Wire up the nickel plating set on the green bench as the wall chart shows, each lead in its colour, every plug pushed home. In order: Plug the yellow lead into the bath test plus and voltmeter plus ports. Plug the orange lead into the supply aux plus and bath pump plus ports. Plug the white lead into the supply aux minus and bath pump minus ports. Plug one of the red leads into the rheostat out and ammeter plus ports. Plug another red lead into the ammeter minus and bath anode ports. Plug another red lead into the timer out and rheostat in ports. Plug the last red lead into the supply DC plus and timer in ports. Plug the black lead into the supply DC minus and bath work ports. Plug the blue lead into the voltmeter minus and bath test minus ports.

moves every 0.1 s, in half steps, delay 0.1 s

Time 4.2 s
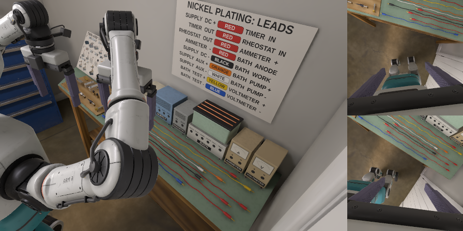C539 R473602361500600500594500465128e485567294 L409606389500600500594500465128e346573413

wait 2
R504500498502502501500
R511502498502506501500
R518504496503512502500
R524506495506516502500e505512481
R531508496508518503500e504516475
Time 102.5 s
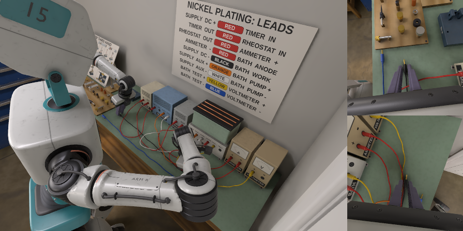C539 R538692377532595503451519415017e519602305 L431693481471592525565500576017e388609501

R500510500 L500508500
hold
hold
R500504500500500500483 L500500500500500500484
hold
hold
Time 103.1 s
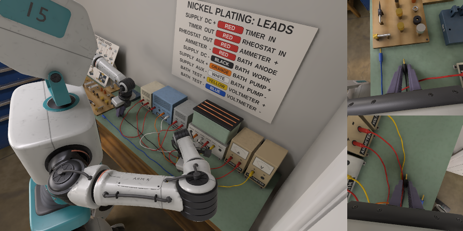C539 R538695378532595503451519415017e520603306 L431695481472593525566500575017e389610501

hold
hold
hold
hold
hold
R496480505500496500500 L511470496500508500500
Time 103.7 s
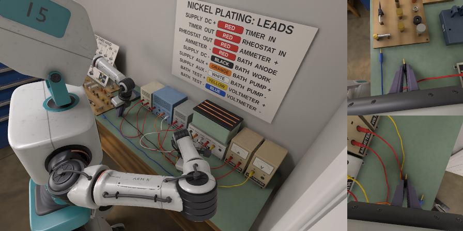C539 R538695377532595503451519415011e520603306 L431695481472593525566500575011e388610501

R490456510498490499500 L521444493500516500500e508470496
R488444516498480499500 L527442495500526500500
R491444524496472499500 L528452499500534500500
R498448534494470501500e495472516 L533456503500536500500
R501450541494468501500e495472522 L538456504502538501500
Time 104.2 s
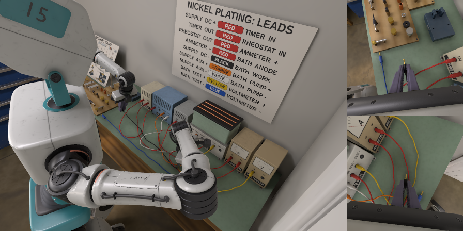C539 R536685380532595505461518410011e518598305 L435685480476593529576499565011e390605500

R501454544496468499500e496478525 L539460502502538501500
R503460545496468499500e497482526 L539466502500538500500
R501468547496468499500 L540474504499538502500
R502474550497466498500 L546480503500538500500
R500484551496466499500 L550486501500538500500
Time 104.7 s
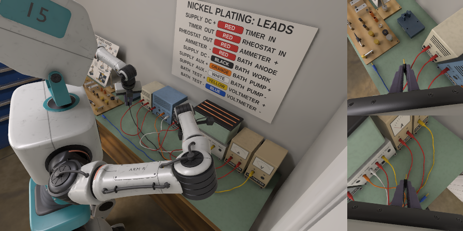C539 R536672393529595510493513401011e518592312 L447673481489592536596500530011e393600499

R500490556496468499500 L551490500500538500500
R498498557496468499500 L551496500498538499500
R497504559496468499500 L552500498500538497500e514494496
R496506560496468499500 L554502496501538498500
R497506562497468498500 L555504498500538500500
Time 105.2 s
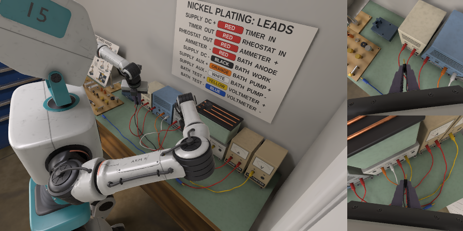C539 R536670408526595514524508403011e518593324 L461671481502593538600500493011e398598498

R496508560497468498500 L553510494500538500500
R492510555496466499500 L550514491500538500500
R488516551496466499500 L544516489498538499500
R484522546496468499500 L540520485500538497500
R479528540497468498500 L535526482501538498500
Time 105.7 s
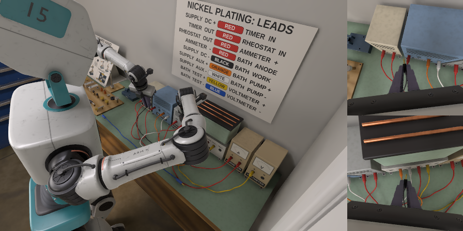C539 R534672422522596517551504414011e517597338 L474673479514593535592501461011e403600497

R476530534498470499500 L532530479500536500500
R479528524497476500500 L524526483500528500500
R483522515497482500500 L516520487500520500500
R491510508 L508510493500512500500
L502502497
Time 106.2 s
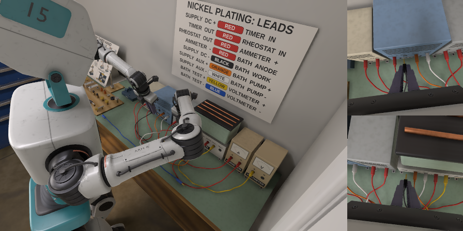C539 R528680432518597519573500432011e516602345 L483681474525592529575501433011e405603497

R500500500500500500500
hold
R500502500 L502500501
R503508505499500502500 L503506505497500500500
R507512511496500502500 L508512509e500500500
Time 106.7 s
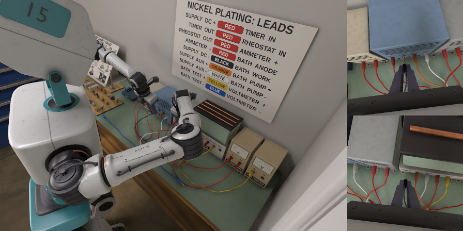C539 R528681433517597519574500432011e516603345 L483681474526592528573500432011e405603497

R509510512 L510510510
R510502510 L510502510
R510500510 L510498510
R511500511 L510500510
R507500508 L508500509501498498500
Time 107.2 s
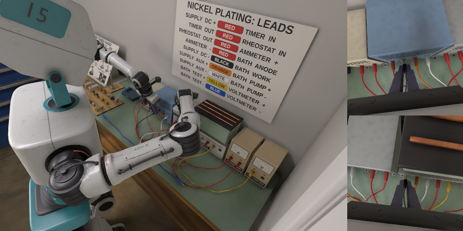C539 R530682435517597518574500432011e515605349 L486683477525593527573500432011e406604497

hold
hold
R510500510 L510500513
R518500519 L517500521
R518500519 L517500521
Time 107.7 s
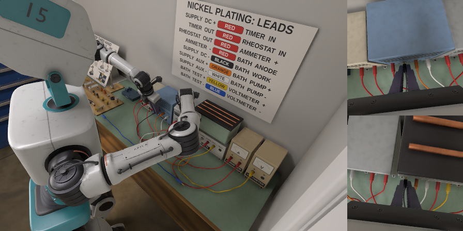C539 R532682437516597517574500432011e514606351 L487683478525593527574500432011e406604497

R518500519 L517500521
R515500517 L515500517
L512500514
R505500507 L507500508
R498500499e505486484 L500500500
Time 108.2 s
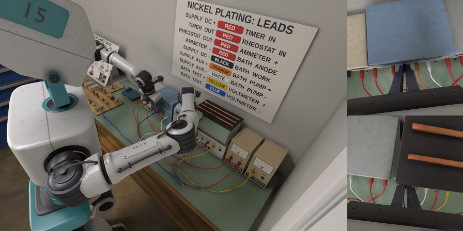C539 R533682438516597516574499432011e513607354 L488683479524593526574500432011e407604497

R497500498 L498500499
hold
L499498502500500500500
hold
hold
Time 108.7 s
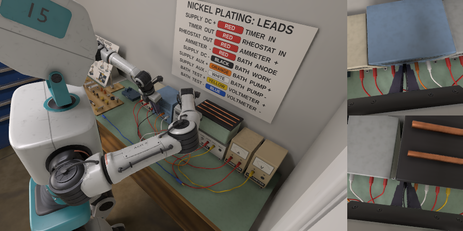C539 R533683438517597518574500432011e514605352 L488683479525593527574500432011e407604497

R497500498500500500515 L500500500500500500515
R497500498500500500509 L500500500500500500509
hold
hold
hold
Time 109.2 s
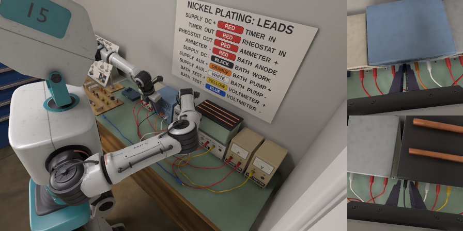C539 R532683438517597518574500432023e514605352 L488683479525593527573499432020e406604497

L498500499
R501494498 L497496498
R495472491500504500500 L489472494500496500500
R489452479500508500500 L480450490500492500497
R490456467500520497497 L469452491500480500500
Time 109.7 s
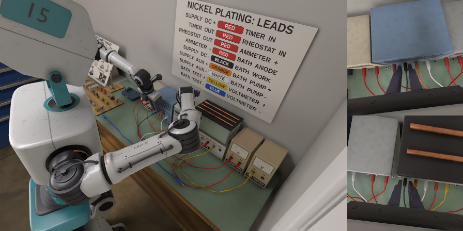C539 R532680437517597518573500432020e514604351 L487680479525593527574499433020e406603497

R495474461500530497500 L458468498500470500500
R501488457500534497500 L453480504502466501500e488482499
R502492456500536497500 L449486506502464501500e488484499
R500492454500536497500 L442490505499464502500
R501492453500536497500 L437494506499464502500
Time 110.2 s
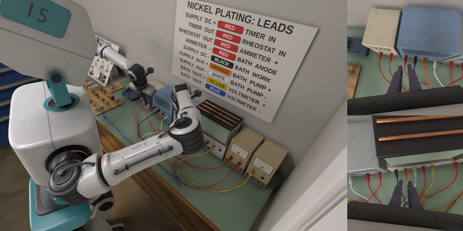C539 R531673425525596512549498413017e515596343 L474671478516593534591500458017e402598497

R500490452500536497500 L434496506500464500500
R500490449498536499500 L435494505502464501500
R501492447497536498500 L441494504500462503500
R500492449500534497500 L448494505499464502500
R499494459500528497500 L458496505500472500500
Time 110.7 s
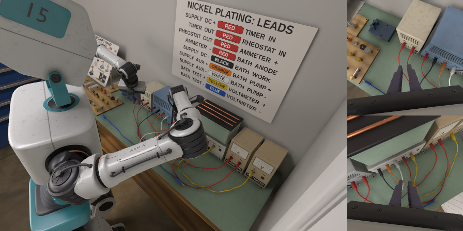C539 R531670412530595503520497402017e515591337 L458670480505593537599500488017e394599498

R501494470498522499500 L468496502500480500500
R500498484 L484498500499488502500
hold
R500500500500500500500 L500500500
hold
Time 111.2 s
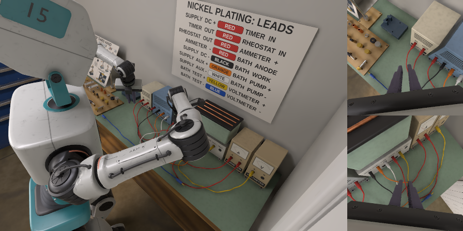C539 R531669406531595498504497400017e515589334 L451669480498593537600500505017e391599499

B499500500
B491500500
B479500500
B472500501
B477500501
hold
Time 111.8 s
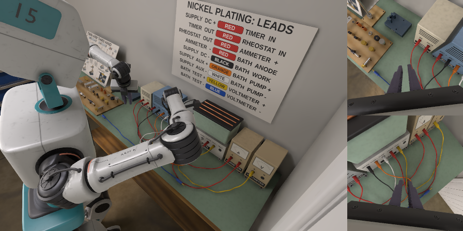C539 R526669403531595498504497400017e509589330 L446669478498593537600500505017e384599495

hold
hold
hold
hold
hold
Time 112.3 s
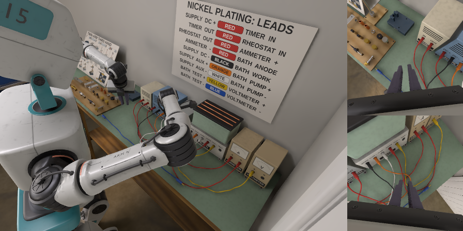C539 R522669401531595498504497400017e507589329 L442669475498593537600500505017e382599494

R501502488500508500500 L487504500500492500500
R500504474500518497500 L472508501500482500500
R500506462500528497500 L459508503500474500500
R500508454500532497500 L451508504500468500500
R499510453500532497500 L446508503500466500500
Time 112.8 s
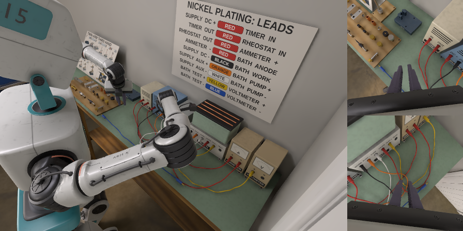C539 R522670397532595495495497400017e507589327 L438670476495593536599500514017e380600494

R499510453500534497500 L443506501502466501500
R499512453500534497500 L443504501502466501500
R498514455500534497500 L443504504499466502500
R499516456500534497500 L445508502499466502500
R499518456500534497500 L449512500502468501500
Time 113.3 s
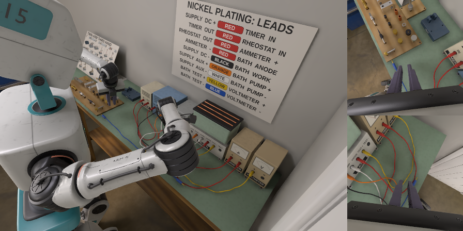C539 R522673383531594485460498408017e507589322 L422672476483593532588500548017e370604495

R499518456500534497500 L453520501502468501500
R498518458500532497500e501500488 L459524501500468500500
R496516466500526497500 L469524501500474500500
R499510476500518497500 L477520500499482502500
R500506487498510499500 L488510499499490502500
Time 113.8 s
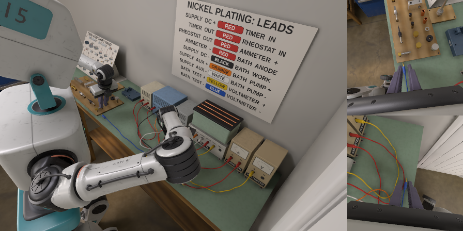C539 R521678373528593476436500423017e508589318 L410677477474593527572500570017e361609494

hold
L500500500
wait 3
L502500501
hold
hold
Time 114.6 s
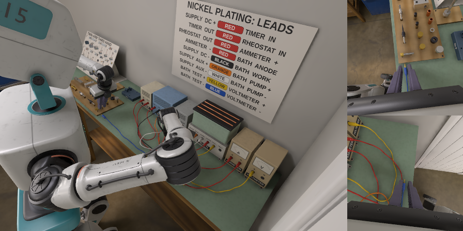C539 R521679370527593474431500427017e508590318 L408678477472593525567500574017e360610494

hold
R497510500508500499500 L502514497
R493520502518498496500 L503528492
R490530503525498494500 L505536491503498500500
R491534505527500495500 L506542489e519498505
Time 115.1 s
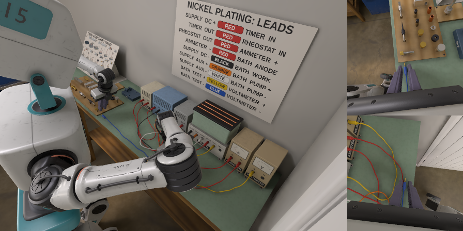C539 R521681371529594480432505427017e509591314 L409682476472593525567501574017e362610495

R491536505521500496500 L505542494
R493538505515498497500 L504536498
R499538507510498497500 L501532498
R502538507 L501526498
R502528504 L500518500
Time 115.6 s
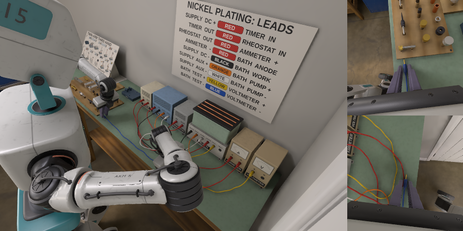C539 R519692372533594497433521429017e510596307 L410693474472592525566500575017e367611495

R502516501 L500512500
hold
hold
R502504501500500500484 L500500500500500500483
hold
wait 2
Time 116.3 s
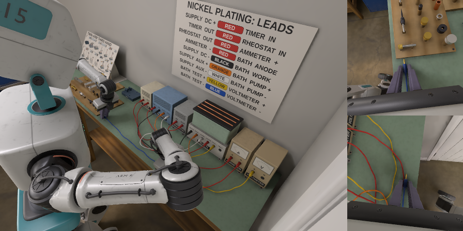C539 R519694373533594497433521429017e511598308 L410695474472593525566499575017e367612496

R501502498
hold
hold
hold
R497484500 L508476496500504500500
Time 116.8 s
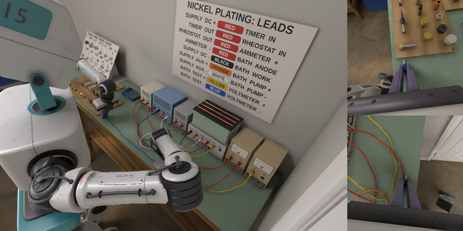C539 R519695373533595497433521429011e511598308 L410695474472593525566500575011e367612496

R493466502497496500500e493474499 L517448491500508497500
R496452505494488501500 L535430484500512497500
R506448505493484499500 L551422484500516497500
R522450507490480500500 L562420483501520496500e547454496
R531456509490476500500 L568424482499522494500e551452490
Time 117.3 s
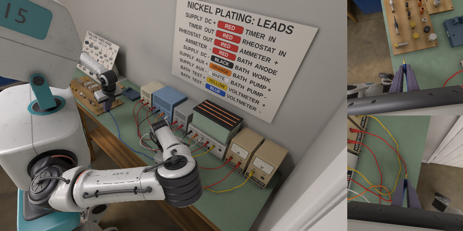C539 R520684374533594497440518422011e509593307 L419678471478593528574497567011e372607495

R535462510490476500500 L573430481499522494500e557452486
R538468510490476500500 L579438478501522493500
R543474511488476499500 L585448473501522493500
R547480509490474497500 L590458469501522493500
R549486508491474498500 L592466468501522493500
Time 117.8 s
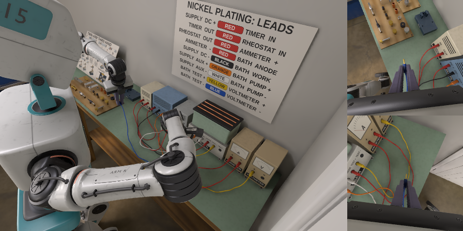C539 R530675376534594495460509409011e508589308 L440661465489594532586493550011e388594492

R552492508491476498500 L594468468501522493500
R557496509490476500500 L596470466501524493500e564474467
R559498509488476499500 L594478465501524493500
R558498505490474497500 L589502461502524491500
R554496499491474498500 L580534456500526490500
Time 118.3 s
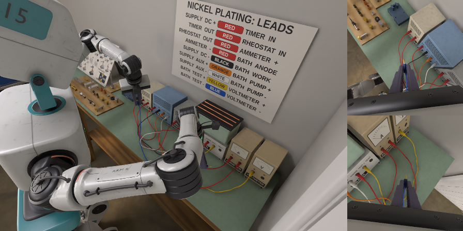C539 R545673379536593494483500401011e509591311 L466654455502594534595488530011e407587483

R546494493491476498500 L566560458500524490500
R536492490491478498500 L552572460501522493500
R526490490493482499500 L538564469499518494500
R517490488496488499500 L526548477499514494500
R508494493 L513526487
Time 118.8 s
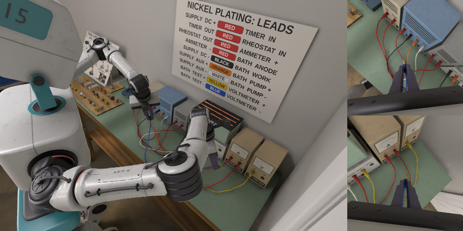C539 R556671376538592494503492400011e509593310 L481669445514593533598482511011e421594477

R501498498498498499500
R500500500
hold
B501500500
B510500496
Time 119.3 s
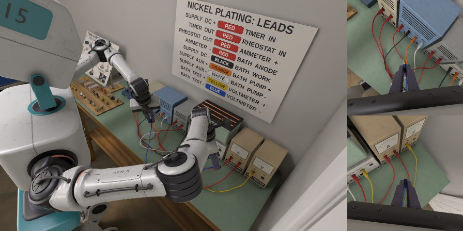C539 R556671376539592494505491400011e509592310 L482671444516593532598481509011e422595477

B525500491
B538500487
B543499485
L502502501 B538499487
B523500492
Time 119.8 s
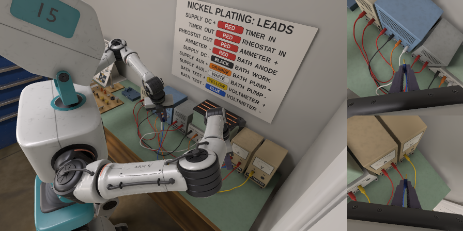C539 R572671377538592492501491400011e520592312 L500671448517593531598481505011e439595483

R496498499500500500500
hold
hold
R503500500
hold
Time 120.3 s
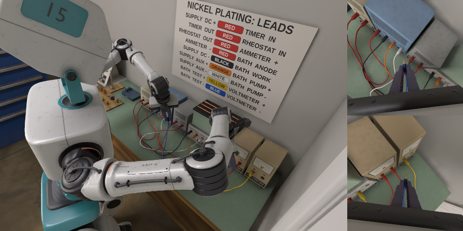C539 R574671378538592492500491400011e524592314 L504671449517593531598481504011e446596485

hold
hold
hold
R510502497497492500500 L519482487500508497500
R520504492493484500500 L537464472501516496500
R530506489490478500500 L553450459501522496500
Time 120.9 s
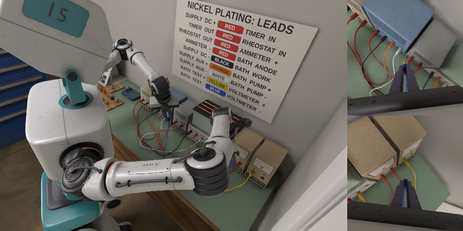C539 R575671377538592492501491400011e524593314 L504671449517593531598481503011e446595484

R535506488488474499500 L565446450500526493500
R538508488488472499500 L575460443500528490500
R536510487488472499500 L581482438500530490500
R535510486488470499500 L582506436499528492500
R535510486488470499500 L582520436500528490500
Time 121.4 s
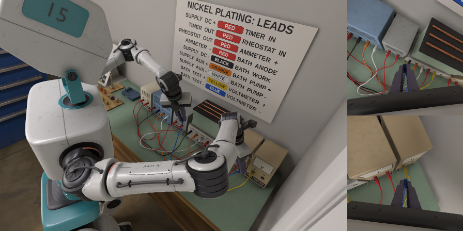C539 R584673374540591492526480406011e525595314 L524659434531592525594474478011e454592474

R535512486488472499500 L581528435500528490500
R533514484488472499500 L581532435500528490500
R533516482488472499500 L580538436500528490500
R531516480488472499500 L574544437500528490500
R530518482488470499500 L566554442500528490500
